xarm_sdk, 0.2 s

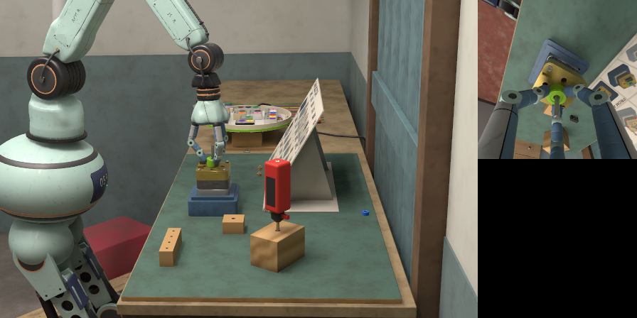R 422 -158 149, 4 -8 -100, 100 -2 4, 26, tips 0 -22 146, 17 10 146, -19 10 146. Base. Camera 615 -1938 693, -7 95 -29, 100 6 -2
arm.set_servo_cartesian([421.9, -158.0, 148.8, 177.5, 4.7, 88.4])
arm.set_gripper_position(153)
arm.move_thumb(0.0, -21.5, 145.9)
arm.move_index(16.8, 9.9, 146.2)
arm.move_middle(-18.7, 10.1, 146.3)
base.move(0.0, 0.0, 0.0)

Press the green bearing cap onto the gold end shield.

arm.set_servo_cartesian([421.4, -157.8, 148.6, 177.5, 4.7, 88.4])
arm.set_gripper_position(64)
arm.move_thumb(0.0, -11.9, 141.7)
arm.move_index(3.9, 2.5, 139.6)
arm.move_middle(-6.6, 2.8, 140.8)
